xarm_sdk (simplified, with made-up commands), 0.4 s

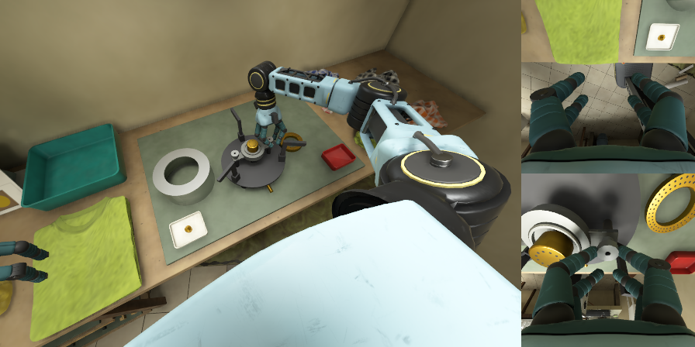R 466 -327 133, -31 2 -95, -9 -100 1, 23, tips 19 -20 131, 19 19 131, -19 14 130, -19 -14 130. L 346 294 313, 0 -3 -100, -11 -99 3, 62, tips 19 39 131, 19 -39 131, -19 -39 131, -19 39 131. Base. Head -34 59. Camera 110 -38 665, 43 -29 -86, -56 -83 0
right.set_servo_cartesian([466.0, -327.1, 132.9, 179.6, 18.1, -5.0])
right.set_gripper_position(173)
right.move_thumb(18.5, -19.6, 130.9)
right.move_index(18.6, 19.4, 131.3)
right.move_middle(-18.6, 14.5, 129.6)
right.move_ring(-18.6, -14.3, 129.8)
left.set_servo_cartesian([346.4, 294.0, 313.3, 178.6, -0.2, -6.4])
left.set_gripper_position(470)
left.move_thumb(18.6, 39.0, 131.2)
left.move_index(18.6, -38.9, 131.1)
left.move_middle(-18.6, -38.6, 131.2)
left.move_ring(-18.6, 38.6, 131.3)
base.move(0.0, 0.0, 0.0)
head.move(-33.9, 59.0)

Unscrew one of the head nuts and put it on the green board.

right.set_servo_cartesian([466.9, -333.9, 133.0, 181.3, 17.6, 20.0])
right.set_gripper_position(45)
right.move_thumb(18.5, -2.6, 124.3)
right.move_index(18.6, -7.3, 119.1)
right.move_middle(-18.6, -4.2, 121.9)
right.move_ring(-18.6, 4.7, 121.6)
left.set_servo_cartesian([346.3, 293.8, 313.4, 178.5, -0.2, -6.4])
left.set_gripper_position(472)
left.move_thumb(18.6, 39.2, 131.2)
left.move_index(18.6, -38.4, 131.2)
left.move_middle(-18.6, -38.4, 131.2)
left.move_ring(-18.6, 38.9, 131.3)
base.move(-0.1, -0.1, 0.0)
